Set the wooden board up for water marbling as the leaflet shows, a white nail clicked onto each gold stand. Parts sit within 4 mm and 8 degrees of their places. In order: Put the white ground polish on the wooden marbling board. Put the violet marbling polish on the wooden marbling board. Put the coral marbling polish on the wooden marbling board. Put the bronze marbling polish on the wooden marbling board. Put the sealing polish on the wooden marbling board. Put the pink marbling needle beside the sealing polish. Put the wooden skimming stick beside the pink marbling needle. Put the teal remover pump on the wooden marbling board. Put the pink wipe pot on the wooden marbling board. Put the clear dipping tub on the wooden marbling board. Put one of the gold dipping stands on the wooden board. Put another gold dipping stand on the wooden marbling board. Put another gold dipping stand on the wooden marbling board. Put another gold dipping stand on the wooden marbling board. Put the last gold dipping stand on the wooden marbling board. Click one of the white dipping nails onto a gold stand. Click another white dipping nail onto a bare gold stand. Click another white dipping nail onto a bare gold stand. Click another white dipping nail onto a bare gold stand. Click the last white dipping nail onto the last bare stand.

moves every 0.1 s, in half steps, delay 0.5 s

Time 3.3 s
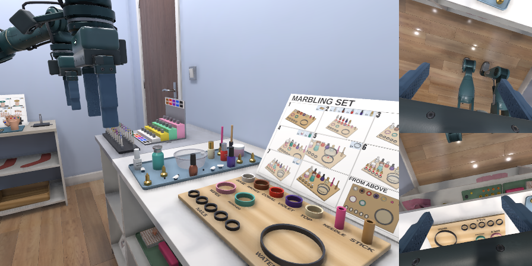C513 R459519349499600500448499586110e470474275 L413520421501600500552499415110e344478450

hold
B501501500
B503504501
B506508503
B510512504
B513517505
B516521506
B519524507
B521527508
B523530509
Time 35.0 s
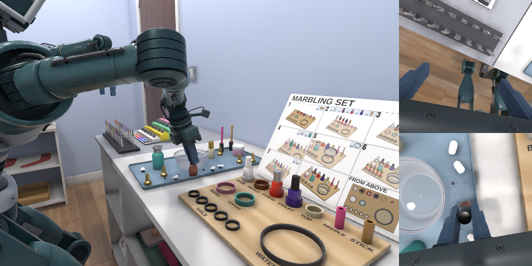C513 R495571442525596515552500415018e482493362 L400520526501600500565499424110e328478544

R570448458500444500500
R573464459499440498500
R573478459499440498500
R570488458497442499500
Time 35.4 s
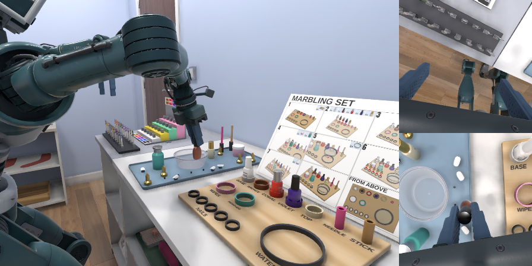C513 R500553439523596519563500422018e479489356 L400520526501600500565499424110e328478544

R570496458500442500500
R569504459500442500500
R570516458500440500500e514496531
R570532460499442498500
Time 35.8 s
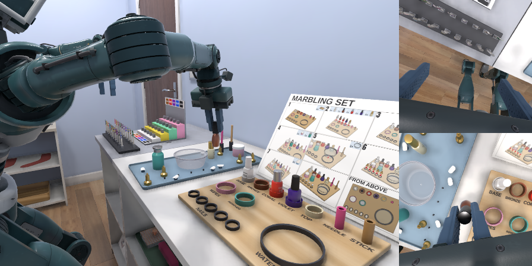C513 R515542430513596526589500454018e476491348 L400520526501600500565499424110e328478544

R564560463501448497500
R553586467501456497500
R534586479499472498500
R514568492499488498500
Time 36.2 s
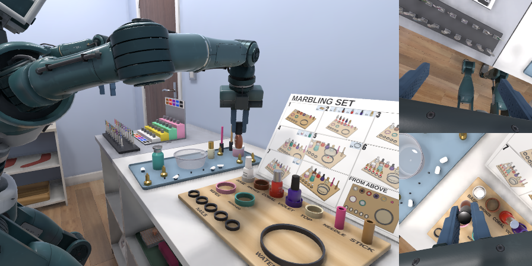C513 R530542421501596529600501495018e477492350 L400520526501600500565499424110e328478544

R504540498
hold
hold
hold
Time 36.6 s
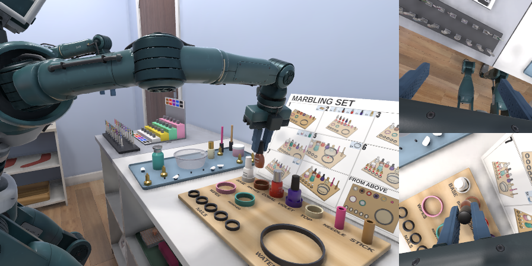C513 R543556413491596528595500530018e482495359 L400520526501600500565499424110e328478544

hold
R500506500500498500500
R502514499501496502500
R503520501
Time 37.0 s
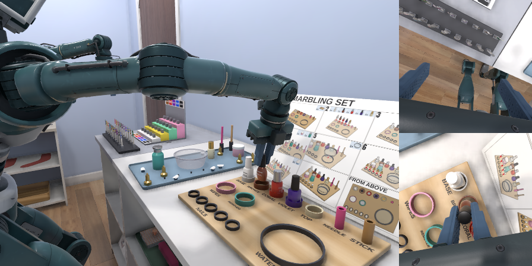C513 R544563413491596527595499533018e483499362 L400520526501600500565499424110e328478544

R501520502
R500518500
R500518500
R500514500
hold
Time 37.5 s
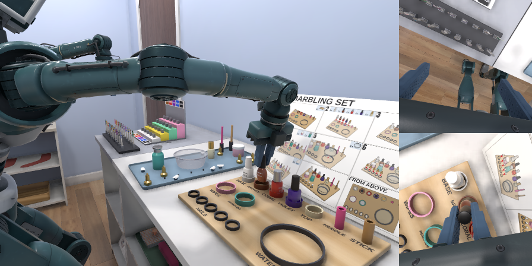C513 R544564413491596527594500534018e483500363 L400520526501600500565499424110e328478544

hold
R500504500500500500523
hold
hold
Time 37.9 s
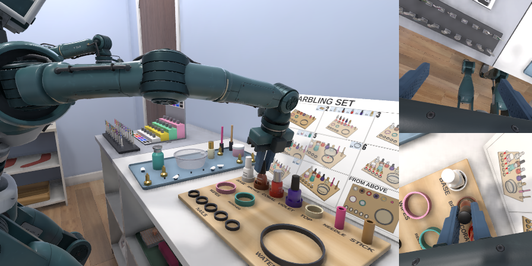C513 R544569413490596527594500534018e484501364 L400520526501600500565499424110e328478544

hold
hold
hold
R498484501
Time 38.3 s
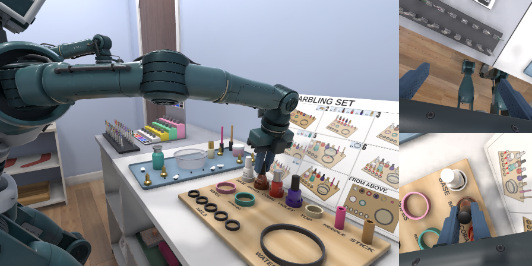C513 R544569413490596528594500534020e484502364 L400520526501600500565499424110e328478544

R497454504
R493432520499504498500
R479428545500512500500
R467442574498518501500e498466508
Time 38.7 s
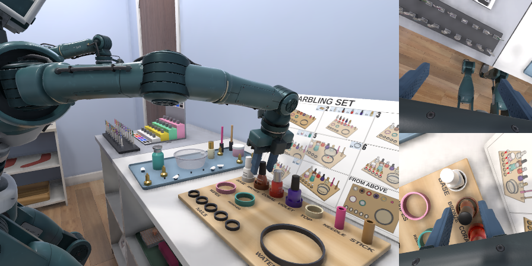C513 R544569413490596528594500534041e484502364 L400520526501600500565499424110e328478544

R460460594498522501500e502468521
R454476609500524500500e505474531
R451490612500526500500
R450498615500526500500
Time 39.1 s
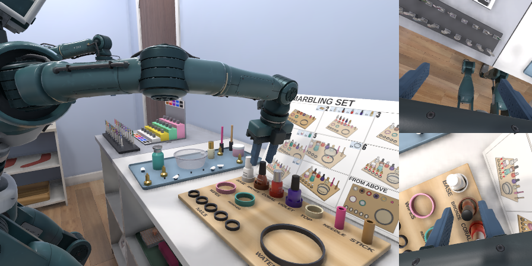C513 R543561415491596528594499533041e483499363 L400520526501600500565499424110e328478544

R453506611500526500500
R453508611501526502500
R451508612501526502500e500486572
R451510612502526499500e498484581
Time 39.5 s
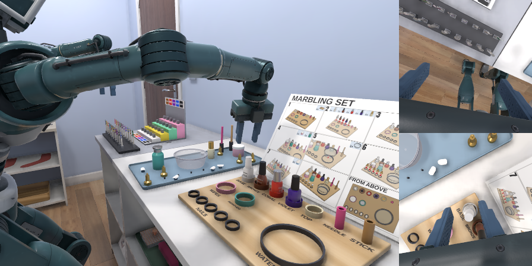C513 R535552434495596528598500518041e483492366 L400520526501600500565499424110e328478544

R453514607502526499500e494492582
R460526590501522502500e491500577
R471540565501516502500
R486538537500510500500
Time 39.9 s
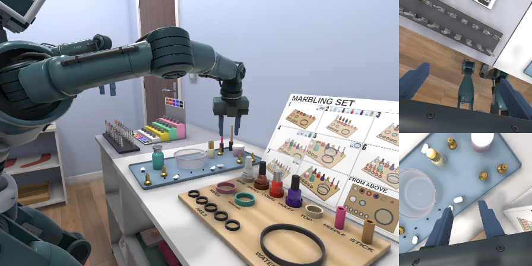C513 R525552458500596529600500499041e485490379 L400520526501600500565499424110e328478544

hold
hold
hold
R500500500
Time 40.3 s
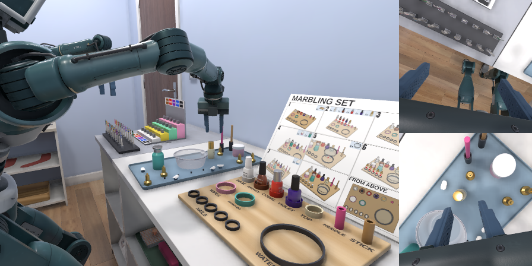C513 R515556481505596529598500481041e484488397 L400520526501600500565499424110e328478544

R500508500
R502522499
R502534499
R503540501
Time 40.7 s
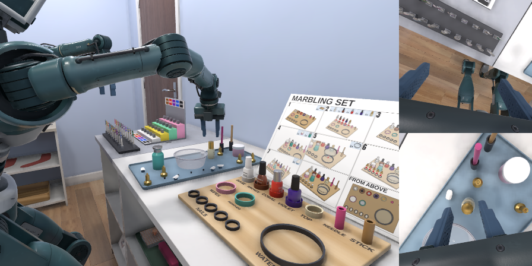C513 R513560486507596528597500476041e483489402 L400520526501600500565499424110e328478544

R501538502
R500532500
R500522500
hold
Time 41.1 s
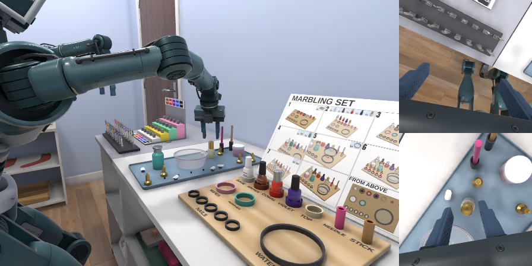C513 R513564485507596529597500476041e483490402 L400520526501600500565499424110e328478544

hold
hold
R500500500500500500460
hold
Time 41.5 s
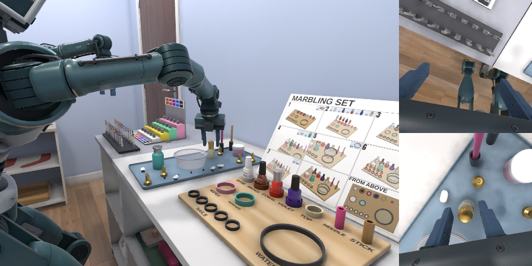C513 R513571485507596528597500477041e484494403 L400520526501600500565499424110e328478544

hold
hold
hold
hold
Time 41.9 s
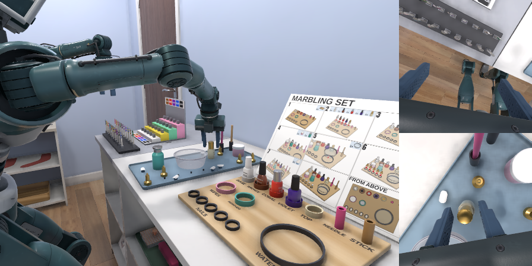C513 R513572486507596528597500477040e484495403 L400520526501600500565499424110e328478544

R501486497
R503460496
R511430487502504499500
R524410469500508500500
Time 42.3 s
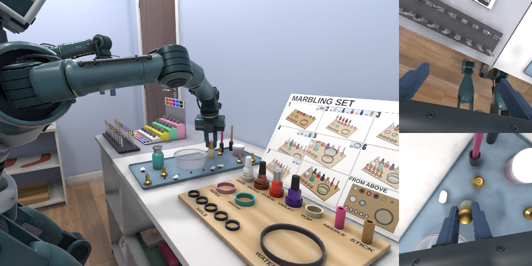C513 R513572486507596528597500477020e484495403 L400520526501600500565499424110e328478544

R544410447500512500500
R564422425500516500500
R574446410500520500500e501478443
R581464405500524500500
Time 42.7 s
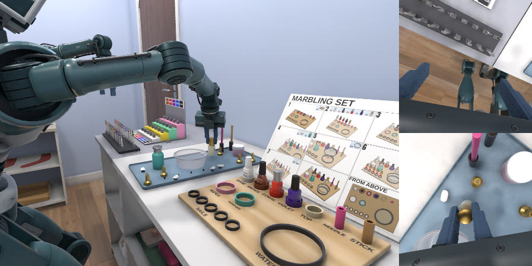C513 R514566485507596529597500476020e484493402 L400520526501600500565499424110e328478544

R582476399500526500500
R579484398498524501500
R577484390497524499500
R572484389499526498500
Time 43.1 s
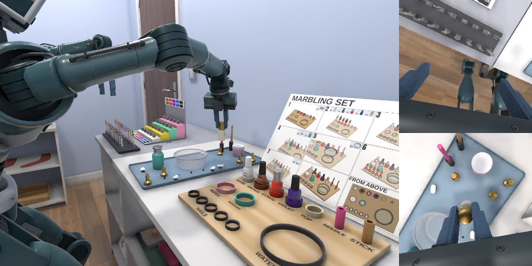C513 R525548472510595528594500466020e484486392 L400520526501600500565499424110e328478544

R562484387500526500500
R555484382500526500500e492498452
R549482376499526498500
R540484376499526498500
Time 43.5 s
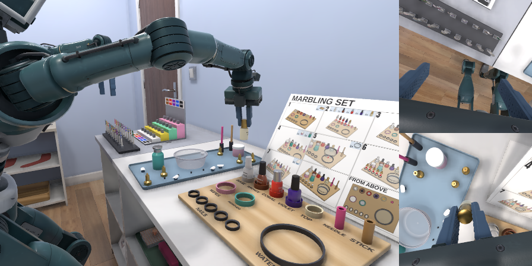C513 R542543450515596526586500450020e484485381 L400520526501600500565499424110e328478544

R532488374500526500500
R529492371500526500500
R526508375498524501500
R523532379498524501500
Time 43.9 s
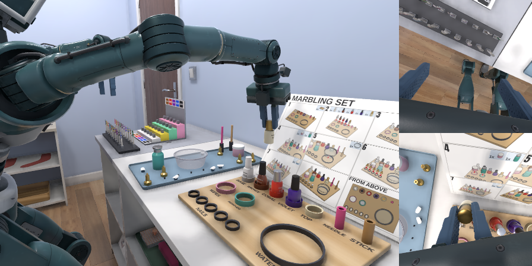C513 R555540425520595522575500434020e483486370 L400520526501600500565499424110e328478544

R519564397500522500500
R515590426499516498500
R508596455499508498500
R504586478500504500500
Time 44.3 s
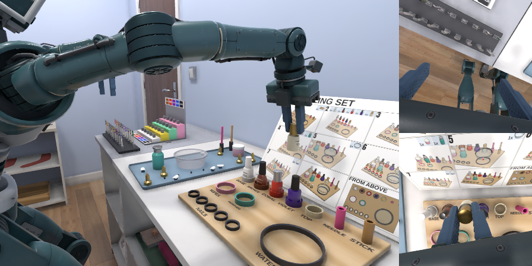C513 R562537397524595518561500421020e480488358 L400520526501600500565499424110e328478544

R502556492
R500524500
hold
hold
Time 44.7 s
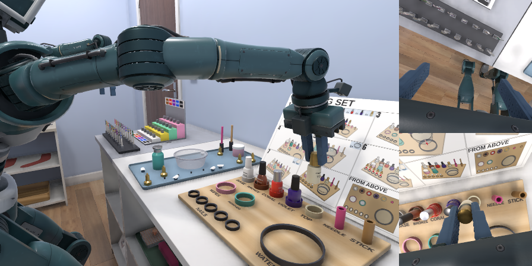C513 R565552378526595514550499413020e478494351 L400520526501600500565499424110e328478544

hold
R503506501
R503514501
R502520499
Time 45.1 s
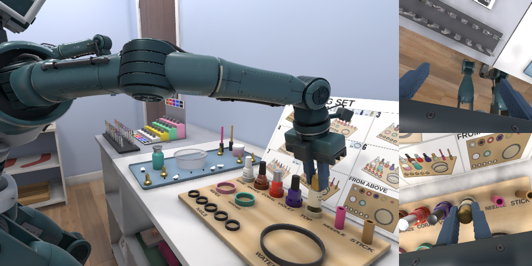C513 R565563376526595514549499413020e479498351 L400520526501600500565499424110e328478544

R501520497
R500520500
R501518502
R500512500
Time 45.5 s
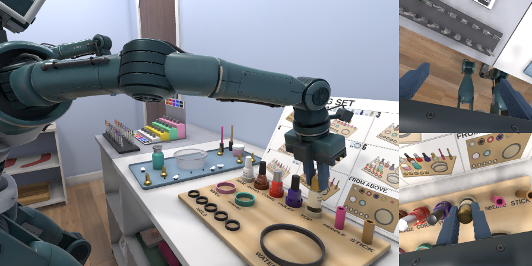C513 R566563376526595514549499413020e479499351 L400520526501600500565499424110e328478544

hold
hold
R500502500498500501521
hold
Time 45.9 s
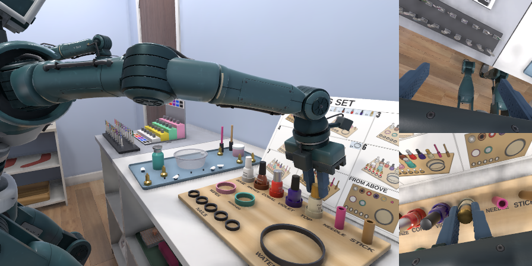C513 R566568375526595514549499413020e479500352 L400520526501600500565499424110e328478544

hold
hold
hold
hold
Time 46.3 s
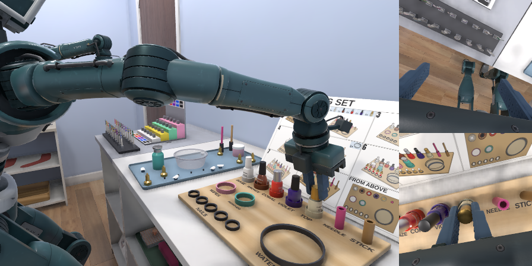C513 R566569375527595514549499413021e479501352 L400520526501600500565499424110e328478544

R498484501
R499454503
R494426519502498499500
R486414542
R478418569501496497500
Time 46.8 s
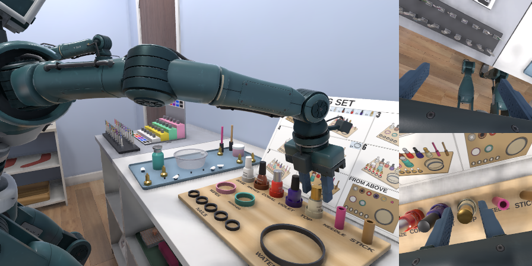C513 R566569375526596513549499413041e479501353 L400520526501600500565499424110e328478544

R471434595501494497500
R466456611501492497500
R463472617501492497500e507476526
R464482619503492496500e512476535
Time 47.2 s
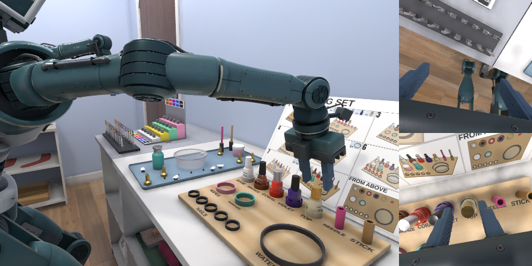C513 R565560377526595514549499413041e478498351 L400520526501600500565499424110e328478544

R464490619504492498500e514480543
R463498622504490498500e514486547
R462502620503490496500e515486553
R462504620503492496500e514488560
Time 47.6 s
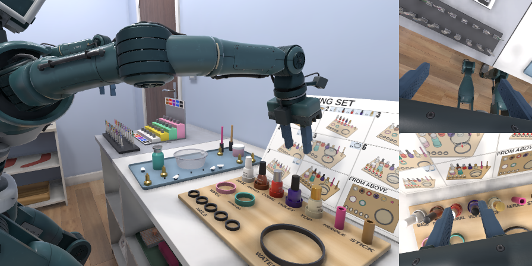C513 R560546396528595516553499415041e478493352 L400520526501600500565499424110e328478544

R462506620504492498500e511486567
R463510622504492498500
R463508622503492496500
R461508618504492498500
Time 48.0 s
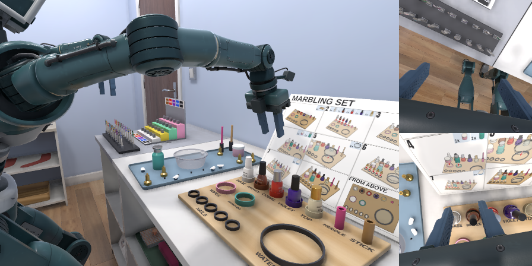C513 R552544422528594519558499419041e481488360 L400520526501600500565499424110e328478544

R462508620505492497500
R463510622505492497500
R464510619503492496500
R463508617503492496500
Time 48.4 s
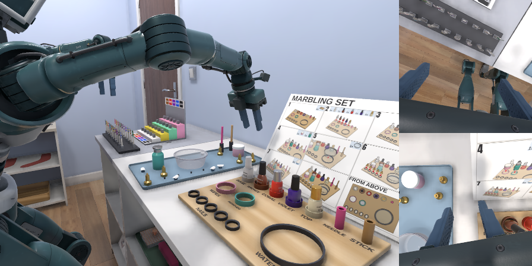C513 R544545448529593523563499422041e484485375 L400520526501600500565499424110e328478544

R463508613504492498500
R468512597504492498500
R476518574
R489516542502498499500
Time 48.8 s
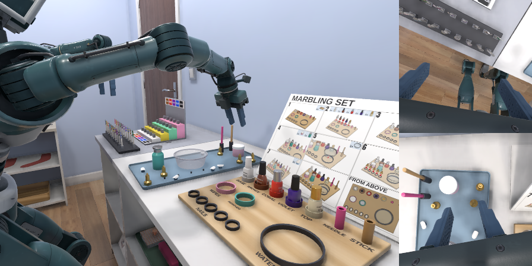C513 R536547474530592527567500426041e484486394 L400520526501600500565499424110e328478544

R496508518502498499500
hold
hold
hold
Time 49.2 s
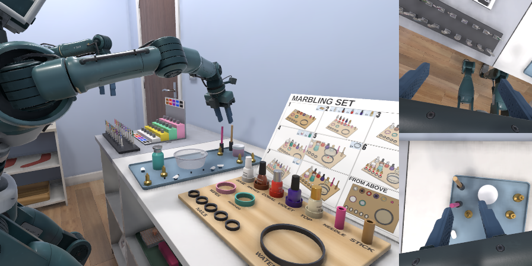C513 R528549498530591530572500430041e479490414 L400520526501600500565499424110e328478544

hold
hold
R502500499
hold
